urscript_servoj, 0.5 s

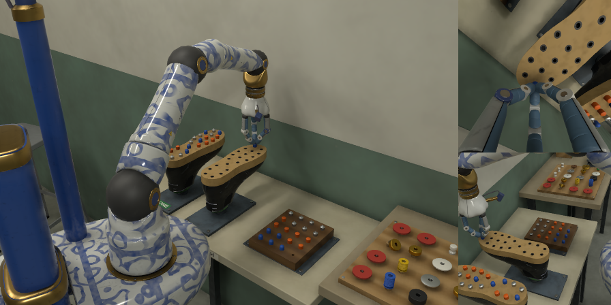R joints -43 48 -15 63 11 71 -98, 537 342 185, -1 -1 -100, -61 79 0, 1, tips 0 -7 147, 7 5 147, -8 5 147. Torso joints 536. Base. Camera -112 -859 862, 37 80 -47, 90 -43 -2
servoj([-0.7552, 0.8453, -0.2553, 1.0976, 0.1984, 1.2329, -1.7102])
rq_move(253)
set_thumb([0.000, -0.007, 0.147])
set_index([0.007, 0.005, 0.147])
set_middle([-0.008, 0.005, 0.147])
set_torso([0.536])
set_base([0.000, 0.000, 0.0000])

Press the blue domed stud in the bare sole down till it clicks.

servoj([-0.7498, 0.8777, -0.2467, 1.1029, 0.2002, 1.1972, -1.7114])
rq_move(255)
set_thumb([0.000, 0.000, 0.144])
set_index([-0.002, -0.001, 0.142])
set_middle([0.001, 0.000, 0.143])
